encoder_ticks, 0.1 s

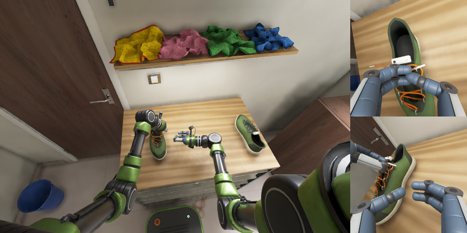R joints 9 -1 82 84 -85 31, 554 -90 980, 64 58 -50, 42 -81 -41, 10, tips 0 -14 130, 12 13 131, -12 13 131. L joints -18 17 84 28 -85 82, 611 23 992, 39 9 -92, -31 -92 -23, 0, tips 0 3 127, 12 -3 130, -12 -1 129. Torso joints 790. Base. Camera 107 -12 1787, 59 -9 -80, -15 -99 0
2150,2035,2978,3006,1082,2399,10,0,-14,130,12,13,131,-12,13,131,1842,2240,3009,2366,1079,2978,0,0,3,127,12,-3,130,-12,-1,129,790,0,0,2048

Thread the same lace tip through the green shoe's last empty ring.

2150,2035,2978,3006,1082,2399,10,0,-14,130,12,14,131,-12,14,131,1842,2240,3009,2366,1079,2978,0,0,-6,121,12,5,125,-12,5,125,790,0,0,2048
